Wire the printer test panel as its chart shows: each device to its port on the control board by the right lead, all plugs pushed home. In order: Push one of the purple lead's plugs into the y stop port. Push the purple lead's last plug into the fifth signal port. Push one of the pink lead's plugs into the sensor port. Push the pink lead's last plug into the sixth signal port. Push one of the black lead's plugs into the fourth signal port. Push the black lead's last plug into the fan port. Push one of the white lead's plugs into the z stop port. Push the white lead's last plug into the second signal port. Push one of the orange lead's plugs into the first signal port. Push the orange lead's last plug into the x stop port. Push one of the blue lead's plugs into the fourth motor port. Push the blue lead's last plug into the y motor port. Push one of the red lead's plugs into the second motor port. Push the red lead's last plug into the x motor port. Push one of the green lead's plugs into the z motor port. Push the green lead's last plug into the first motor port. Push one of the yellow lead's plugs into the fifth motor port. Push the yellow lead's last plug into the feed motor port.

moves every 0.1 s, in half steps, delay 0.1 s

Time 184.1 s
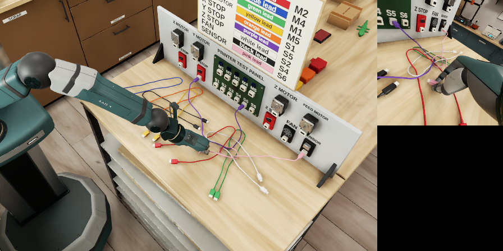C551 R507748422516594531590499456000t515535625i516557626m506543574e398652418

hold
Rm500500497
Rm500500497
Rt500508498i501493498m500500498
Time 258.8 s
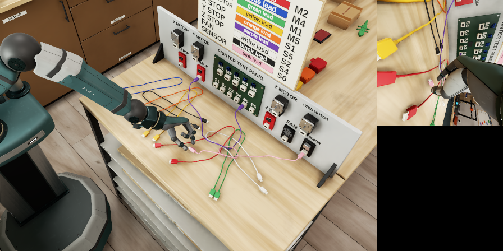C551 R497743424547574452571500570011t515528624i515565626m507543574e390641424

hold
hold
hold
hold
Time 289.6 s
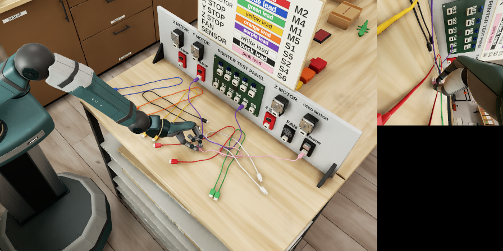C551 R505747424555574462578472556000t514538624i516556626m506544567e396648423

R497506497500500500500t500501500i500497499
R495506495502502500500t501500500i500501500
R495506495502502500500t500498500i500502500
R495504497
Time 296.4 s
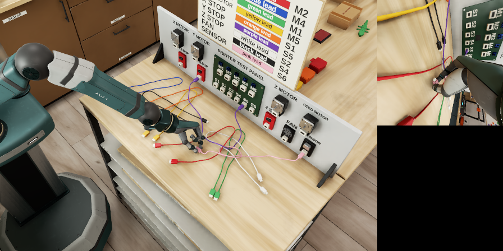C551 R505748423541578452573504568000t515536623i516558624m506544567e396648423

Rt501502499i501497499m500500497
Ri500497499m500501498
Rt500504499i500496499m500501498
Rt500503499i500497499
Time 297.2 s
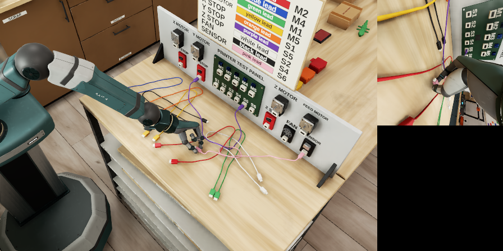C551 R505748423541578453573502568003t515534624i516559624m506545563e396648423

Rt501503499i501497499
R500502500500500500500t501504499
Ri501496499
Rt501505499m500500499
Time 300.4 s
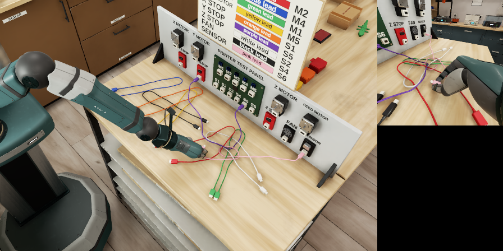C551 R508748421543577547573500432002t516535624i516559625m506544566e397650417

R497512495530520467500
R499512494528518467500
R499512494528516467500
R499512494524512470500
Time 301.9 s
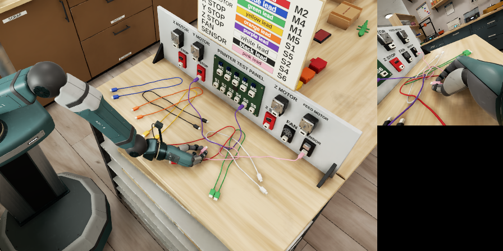C551 R509749420574539554559500419001t516535624i516557625m506544565e402658417

R525426521t500505498i501495498
R554434541500494500500t499504499i500496499m500499500
R578450559500490500500m500499501
R586462565500490500500t500505499m500499502
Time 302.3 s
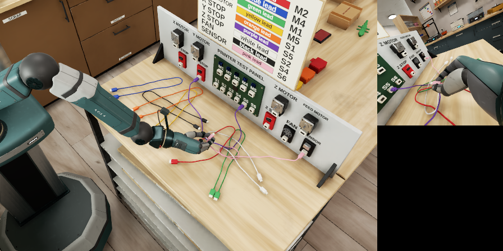C551 R515735425573539556561500421002t516535624i516558625m506545564e399652419

R579466561500492500500t501507498i501493498m500500501
R559472546500494500500t501508497i502491497m500501500
R539482530500496500500t501510497i502490497m500501499
R519490514i502489497m500501498
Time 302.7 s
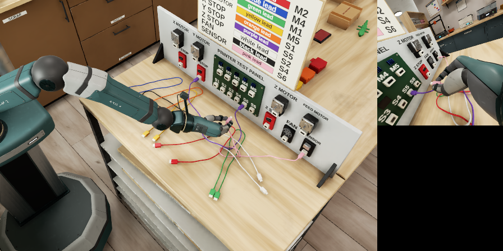C551 R531728438569539561566501425001t516536624i516558625m506545565e403659424

Rt500507498i501493498
Rt500505499i500495499m500499500
Ri500495498m500499502
R502502500
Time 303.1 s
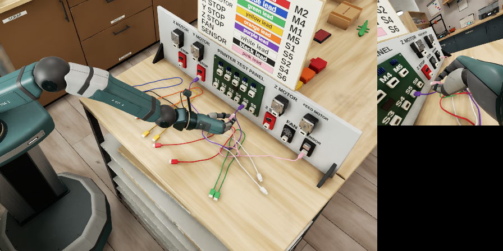C551 R533727440568539562567501426002t516535624i516558626m506545563e403660424

R513508505499498496500m500500502
R529514512499498494500
R545522519498496492500
R552524523496496491500t500507498i501493498
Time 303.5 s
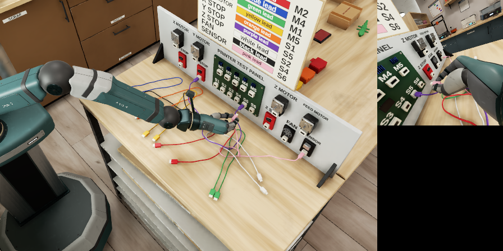C551 R537729441569538562568498426001t516535624i516558625m506544565e405664425

R544518521t500508498i501492498
R532510518499498496500t500509497i501491497m500500499
R524502515t501510497i502490497m500500498
R517500513500498498500t500506498i501493498
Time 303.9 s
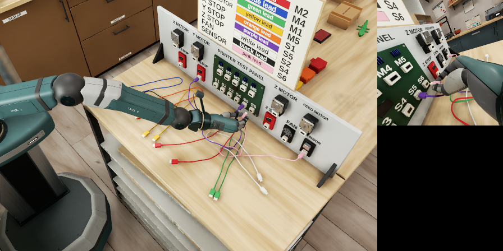C551 R546732446569536563569495428000t515536624i516558625m506544565e410678427

R510498508i501494498m500500499
Rm500500501
hold
Rm500500502
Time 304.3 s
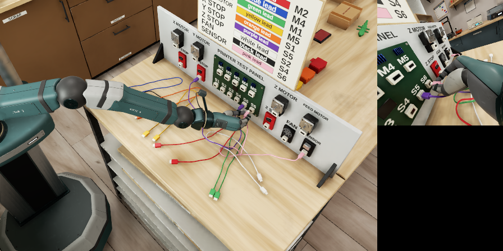C551 R547732448568536564570494429001t515535624i516558625m507544564e411682427

hold
hold
R502502500
R504502501
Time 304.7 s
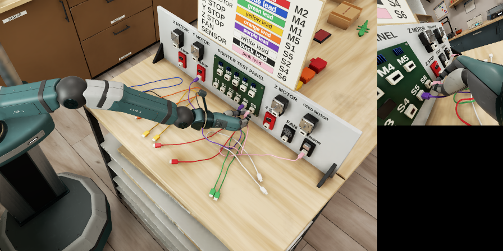C551 R547732448568536564570494429001t515535624i516558625m507544566e411682427

R504502501
R504502501
R504500501
R502500502
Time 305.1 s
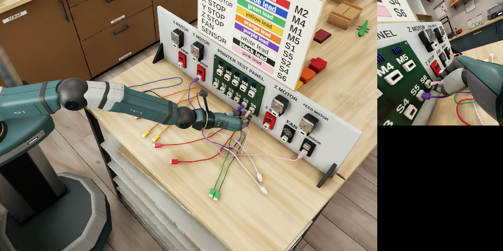C551 R548733448568536564570494429001t515535624i516558625m507544566e411684427

R500500502
R500500502
hold
hold
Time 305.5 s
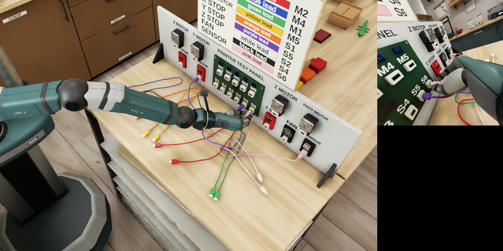C551 R549733448568536564570494429001t515535624i516558625m507544566e411685428

hold
R502498502505502503500
R503498503508502507500t501507498i501493498
R503498503508502507500m500500499
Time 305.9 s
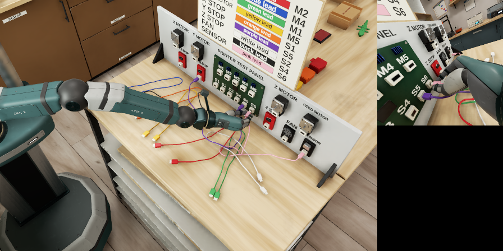C551 R549733449568535564570497428001t514536624i516558625m507544566e411685428

R501498506505500505500t501508498i501492498
R501500506503500503500t502509497i502491497m500500498
R504498507502500502500t502511497i502489497
R504498507502500502500t502512497i502488496m500501498
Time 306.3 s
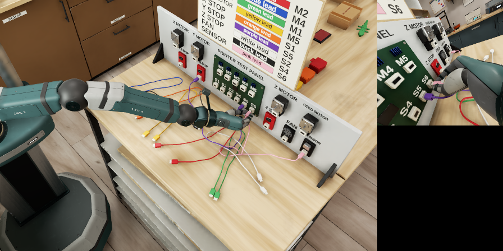C551 R549733449567536565569502428000t514536624i516558626m507544564e411685428

R504498507503500503500t502513496i502486495
R504498509t503514495i503485494
R506500509502500502500
Ri502485494
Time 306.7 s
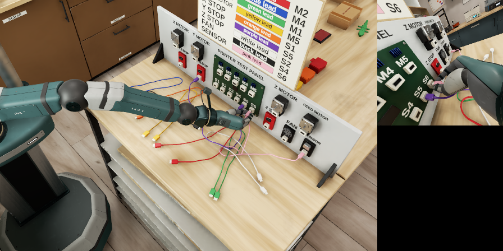C551 R549732450567536565569504428000t513537624i517558626m507545563e411686428

hold
hold
hold
R501500504497498497500
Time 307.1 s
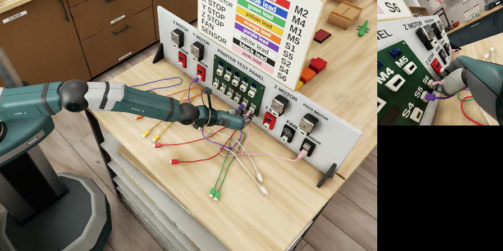C551 R550732450567536565569505427000t512537624i516558625m507545563e411686428

R498500498495498495500
R495500497494498493500t504512496i502486495
R495500495495500495500
hold
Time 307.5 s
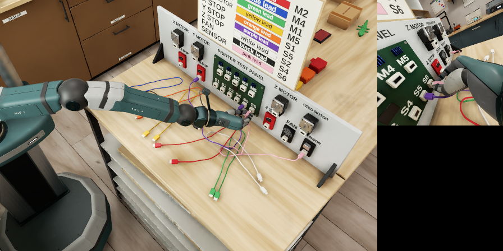C551 R549732449567536565569501428000t513537624i516558625m507545563e411685428

Rt502508498i501491497
Rt502505499i501494498
R500500498m500499501
Rm500499502
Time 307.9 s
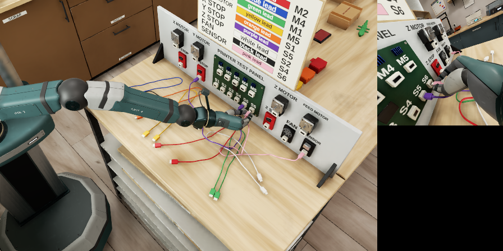C551 R549732449567536565569499428001t514536624i516558625m507545563e411684428

R500498500
hold
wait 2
Ri501494499m500500502
R500498500t501505499i501495499
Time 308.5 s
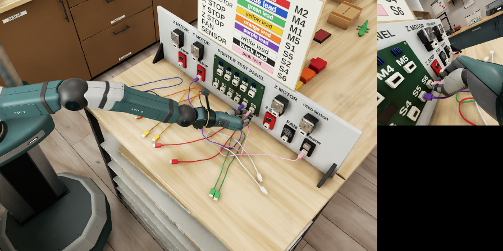C551 R549732449568536565569499428001t514536624i516558625m507544565e411684428

Rm500500502
Rm500500502
R498498502
hold
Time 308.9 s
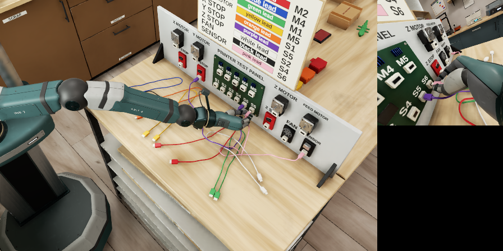C551 R549732449568536565569499428001t514536624i516559626m507544566e411684428

R498498502
R498498502500500500500
hold
hold
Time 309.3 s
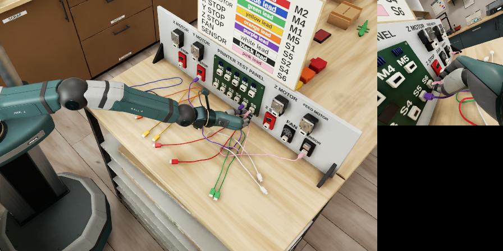C551 R549732449567536565569499428001t514536624i516559626m507544568e411684428

hold
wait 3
R498500500
hold
hold
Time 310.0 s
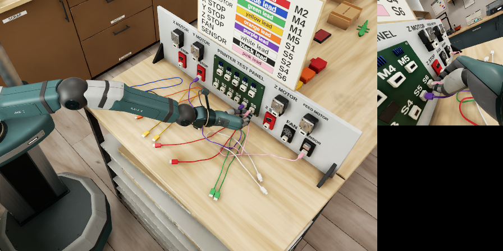C551 R549732449567536565570499428001t514536624i516559626m507544568e411684428

hold
R500500500
R502500502
hold
hold
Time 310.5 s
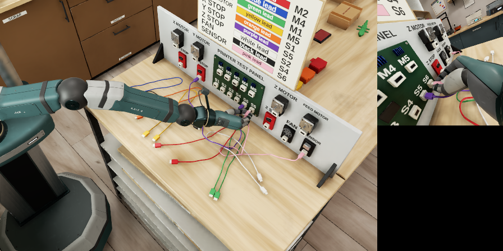C551 R549732449567536565570499428001t514536624i516559626m507544568e411684428

hold
R498500498498500498500i500494498
R495500495497500497500t501506498
R496500493i501493498m500500499
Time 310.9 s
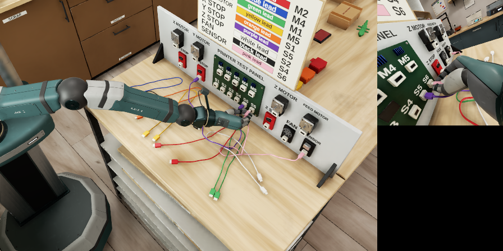C551 R548732449567536565570498428001t514536625i516559626m507544568e411684428

R501500494
R504500499
R504500501
R502500502
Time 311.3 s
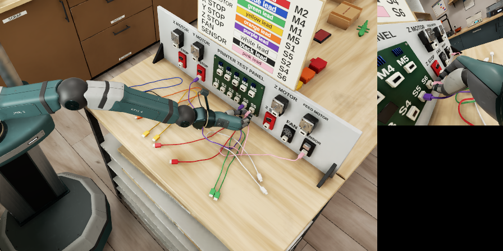C551 R549732449568536564570497428001t514536624i516558626m507544567e411684428

R502500502
hold
hold
hold
